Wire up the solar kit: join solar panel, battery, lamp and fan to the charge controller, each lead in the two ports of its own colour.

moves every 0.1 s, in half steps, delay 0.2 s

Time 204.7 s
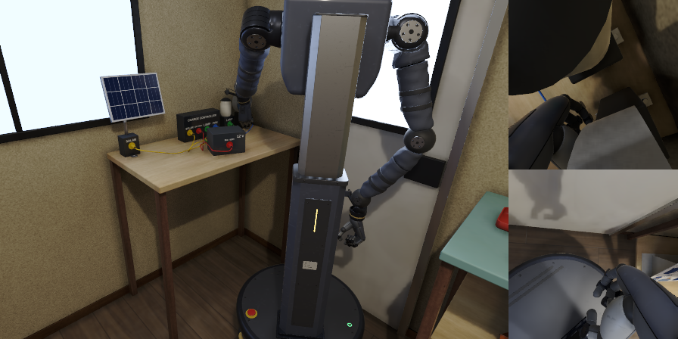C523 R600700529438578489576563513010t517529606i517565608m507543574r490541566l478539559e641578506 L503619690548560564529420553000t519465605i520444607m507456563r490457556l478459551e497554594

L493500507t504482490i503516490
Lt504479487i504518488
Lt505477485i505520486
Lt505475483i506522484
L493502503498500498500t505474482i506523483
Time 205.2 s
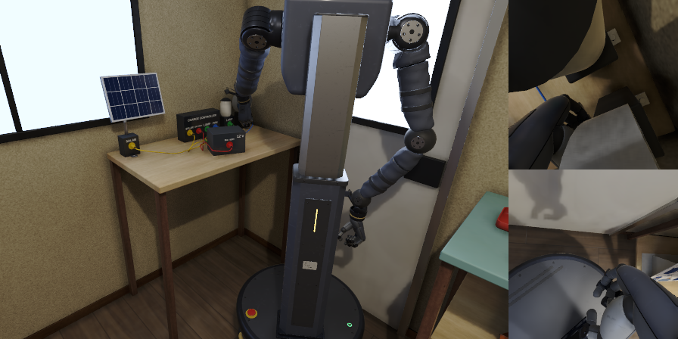C523 R600700529438578489576563513010t517529606i517565608m507543574r490541566l478539559e641578506 L503618691548560564529420553000t519465605i519444607m507456563r490457556l478459551e497552596

L489504506495496495500
L484504509491490492500
L482504511490488490500
L479504512492490490500
L477504512493492493500e485412548
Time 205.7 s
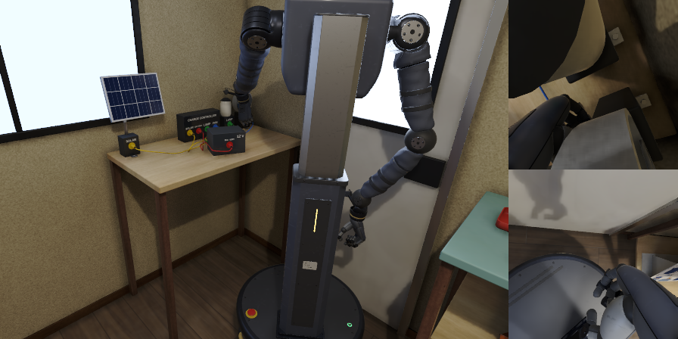C523 R600700529438577489576563513010t517529606i517565608m507543574r490541566l478539559e641578506 L503618691548560563524421557000t518464605i519444608m507456563r490457556l478459551e497549599

L478504508t504475482i506524480e487428538
L480500506498498500500e491462517
Le493492503
hold
hold
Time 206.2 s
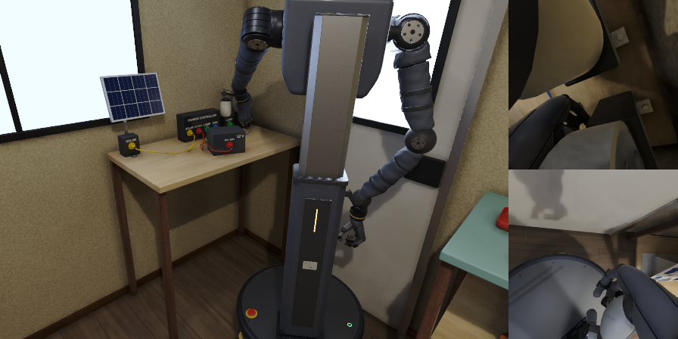C523 R600700529438577489576563513010t517529606i517565608m507543574r490541566l478539559e641578506 L502619692548561563518423562000t513463605i519443608m507456563r490457556l478459551e495534607

hold
L487496506
hold
L487496504500498500500
hold
L487496506
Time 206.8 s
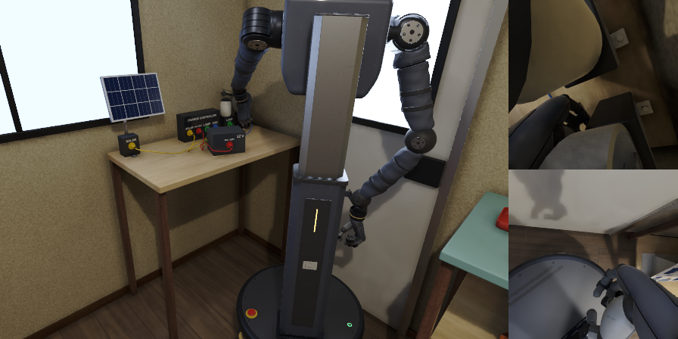C523 R600700529438577489576563513010t517529606i517565608m507543574r490541566l478539559e641578506 L501619692548561562517423562000t513463605i519443608m507456563r490457556l478459551e495534607

hold
hold
L487496506
hold
L485496505e495514493
Le496522489
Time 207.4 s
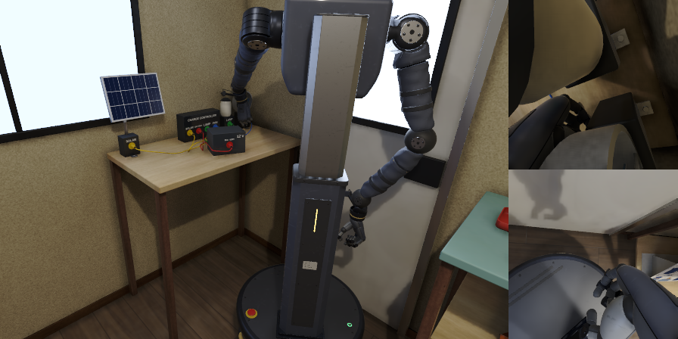C523 R600700529438577489576563513010t517529606i517565608m507543574r490541566l478539559e641578506 L501619692548562562517424562000t513463605i519443608m507456563r490457556l478459551e495533607

L485496503502500500500
hold
hold
hold
L489498502
